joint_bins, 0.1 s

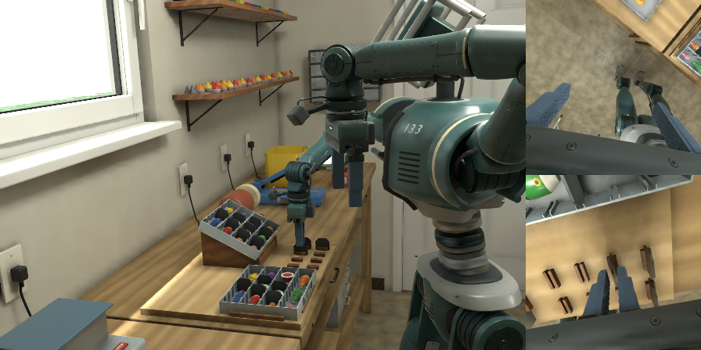R joints 90 86 -116 126 -106 69 -116, 305 -360 62, 0 0 -100, -36 -93 0, 12. L joints -6 127 31 122 -47 87 -136, 314 274 375, 0 0 -100, 0 -100 0, 110. Torso joints 497. Base. Camera 517 1134 603, -7 -97 -22, -100 8 -5

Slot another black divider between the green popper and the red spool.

127 127 128 127 127 127 128 28 128 128 128 128 128 128 128 255 128 128 128 128
